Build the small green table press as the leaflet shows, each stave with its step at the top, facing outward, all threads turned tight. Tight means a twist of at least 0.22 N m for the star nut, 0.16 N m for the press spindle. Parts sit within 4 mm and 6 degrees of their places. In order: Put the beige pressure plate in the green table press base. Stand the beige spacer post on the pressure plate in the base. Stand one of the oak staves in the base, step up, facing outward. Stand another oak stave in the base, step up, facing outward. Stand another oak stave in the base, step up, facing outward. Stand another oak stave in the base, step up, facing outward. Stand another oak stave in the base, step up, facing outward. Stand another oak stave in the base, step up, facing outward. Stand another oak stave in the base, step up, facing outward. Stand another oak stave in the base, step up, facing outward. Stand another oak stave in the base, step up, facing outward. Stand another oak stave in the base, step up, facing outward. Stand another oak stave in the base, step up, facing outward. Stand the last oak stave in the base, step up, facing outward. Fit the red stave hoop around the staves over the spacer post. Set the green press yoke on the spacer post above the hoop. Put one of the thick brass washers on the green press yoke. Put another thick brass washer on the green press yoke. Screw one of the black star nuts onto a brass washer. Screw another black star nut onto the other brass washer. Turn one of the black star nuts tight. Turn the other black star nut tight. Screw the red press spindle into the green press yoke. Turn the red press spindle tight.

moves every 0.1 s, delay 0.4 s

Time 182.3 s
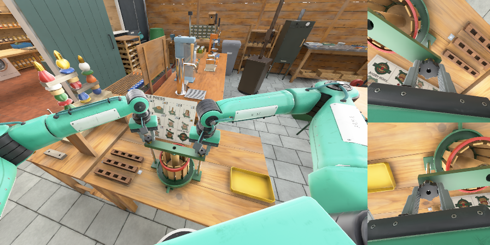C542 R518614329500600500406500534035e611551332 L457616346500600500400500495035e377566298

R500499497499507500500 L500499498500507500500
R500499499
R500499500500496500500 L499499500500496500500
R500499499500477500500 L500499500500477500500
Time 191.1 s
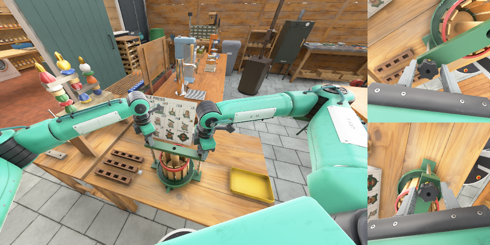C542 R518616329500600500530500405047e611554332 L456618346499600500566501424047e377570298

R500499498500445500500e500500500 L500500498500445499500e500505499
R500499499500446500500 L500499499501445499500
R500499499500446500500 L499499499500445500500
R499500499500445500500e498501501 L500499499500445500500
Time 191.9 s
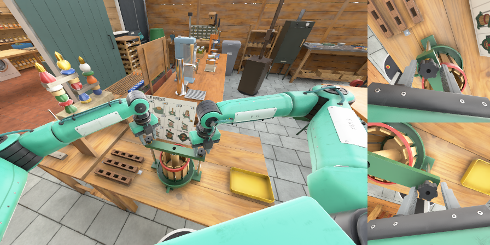C542 R518615329500600500594500535047e611554332 L456617346500600500571501571047e378574298

hold
hold
R500499499500500500500
hold
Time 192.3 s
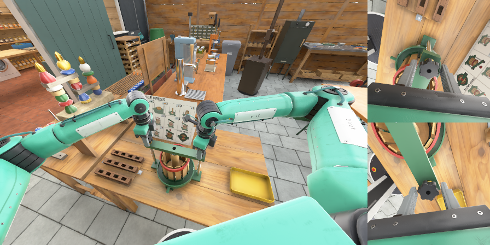C542 R518615329500600500544500590047e611554332 L457618346500600500502500600047e378576298

hold
R500499499500495500500
R500499499500491500478 L499499499500500500478
R500499499500493500500
hold
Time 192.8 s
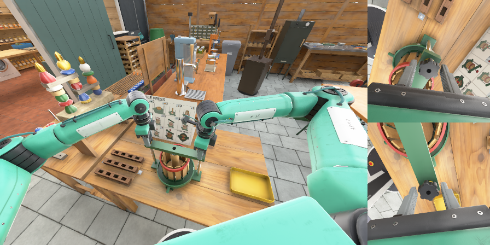C542 R518615329500600500540500592047e611555332 L457618346500600500498500600047e378577298

hold
hold
hold
hold
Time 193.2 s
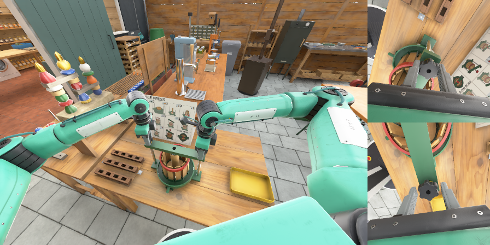C542 R518615329500600500531501595047e611555332 L457618346500600500498500600036e378577298

hold
R500500499500504500500 L500499498500503500500
R500500499500522500500e499497500 L500499498500522500500
R500500499500542499500 L500499498500543500500
R500500500500553499500 L500499499501552500500
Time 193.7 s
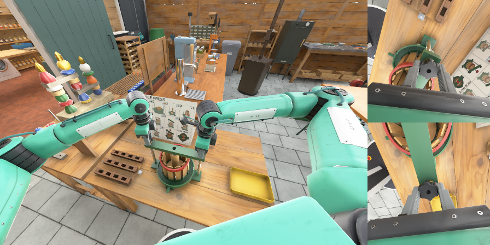C542 R518615329500600499531501595035e611555332 L457618346500600500498500600035e378577298

R500500500500555499500 L500499499501554500500e498492500
R500500500500555499500 L500499499501554500500
R500500501500555499500e499498501 L500499499501554500500
R501500501500555499500 L500499499501554501500
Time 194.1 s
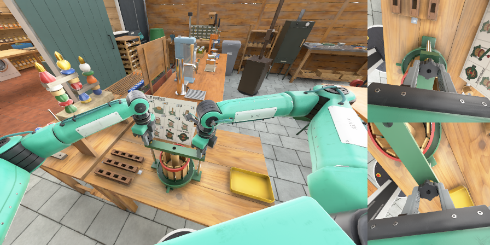C542 R518615329500600499567501574035e611554332 L457617346500600499539500592035e378576298

R501500501501555499500 L500499499501554501500
R502500501501556499500e500499500 L500499499500554501500
R502500501500556499500 L501499499500554501500e500494501
R502500501500555499500 L501499499500554501500
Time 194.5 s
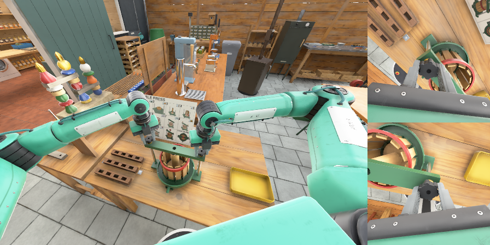C542 R518615329499600499600501503035e611554333 L457618347500600500593500536035e378574299

R503500500500555499500 L501499499501554501500
R503500500500555499500 L501499499501553501500e500494501
R503500500500555498500 L501499499501553501500
R503500499499555498500 L501499499501554501500
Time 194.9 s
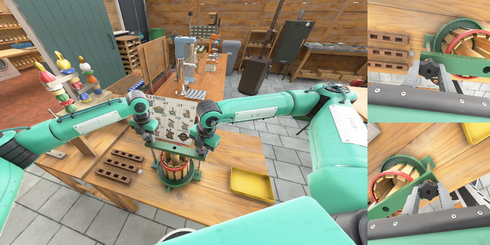C542 R518615329499600500571501429035e611553332 L457618346500600500591500458035e378572299

R504500499499555499500e498499500 L501499499501554501500
R504500498500555499500 L501499499501554500500
R504500498499555499500 L501499499501554500500e499494500
R503500498499555499500 L501499498501554500500
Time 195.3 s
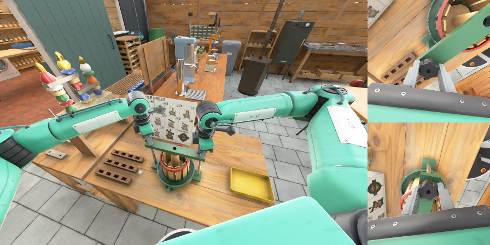C542 R518616329499600501498501400035e611554332 L457618346500600499533499406035e377570298

R503500497499555499500 L502499498501554500500
R503500497499555499500e501498500 L502499498501554500500
R503500497499555500500 L502499498501554500500
R502500497499555500500 L501499498501554500500e500498500
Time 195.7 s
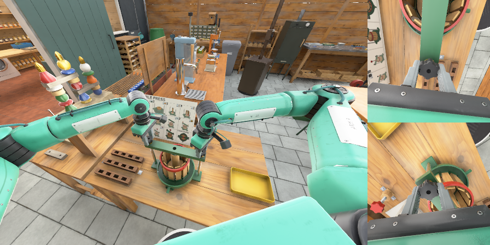C542 R518616329500600501426500432035e611553332 L457618346500600499455499411035e377568298

R502500497499555500500 L501499498501554500500
R501500497499555500500 L501499498501554500500
R501500497499553500500 L501499498501551500500e500498500
R501500497499540500500 L501499498500538500500
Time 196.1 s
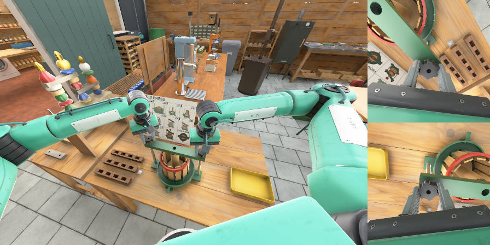C542 R518615329500600501400500507035e611553332 L457617346500600499405499470035e377566298

R500500497499524500512 L501499498500523500512
R500500497499511500500 L501499498500511500500
R500499498
hold
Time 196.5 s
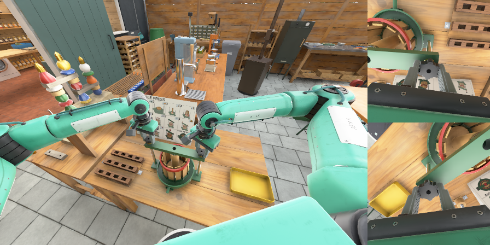C542 R518616329500600500433500575035e611554332 L456618346500600500410500544035e377566298

R500499499500497500500 L499499499500496500500
R500499499500481500500 L499499499500477499500
R499499499500465500500e499498501 L500499499500457499500e500501500
R499499499500457500500 L500500499500447500500
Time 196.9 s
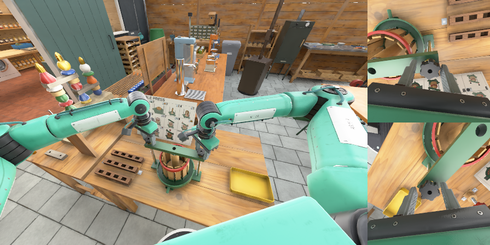C542 R518616329500600500445500584047e611554332 L457618346500600500417500556047e377566299

R500499499500455500500 L499499499500445500500
R500499499500455500500 L499499498500445500500
R500499499501456501500e501499499 L500499498500445500500
R500500499500456501500 L500500499500446500500e500502500
